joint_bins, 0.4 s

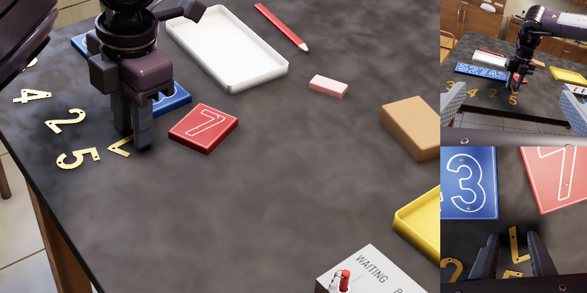R joints 90 -6 -133 24 -72 42 -28, 643 -116 14, -7 3 -100, -45 -89 0, 32. L joints -8 8 39 144 -84 -5 -112, 419 167 234, 72 -68 -17, -64 -73 24, 110. Torso joints 661. Camera 100 -466 561, 68 29 -67, 38 -92 -1

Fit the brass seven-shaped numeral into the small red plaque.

126 127 126 126 130 129 129 74 128 128 128 127 128 128 128 255 128
